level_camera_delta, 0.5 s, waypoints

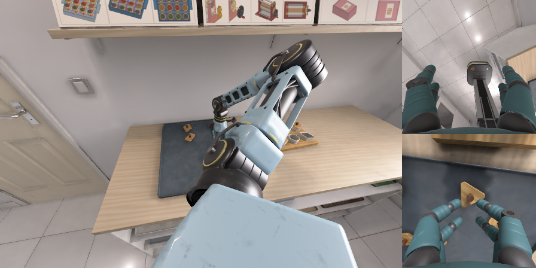R 93 515 530, 0 100 0, 29 0 -96, 25, tips 19 -21 131, 19 21 131, -19 20 131, -19 -20 131. L -528 266 -97, 0 100 0, 34 0 94, 112, tips 19 66 131, 19 -66 131, -19 -66 131, -19 66 131. Base. Head -70 42. Camera 577, 0 67 74, 100 0 0

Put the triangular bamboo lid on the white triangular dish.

R501530499500503500499t500500500i500500500m500500500r500500500 L500500500500500500500 B500500500 E500500
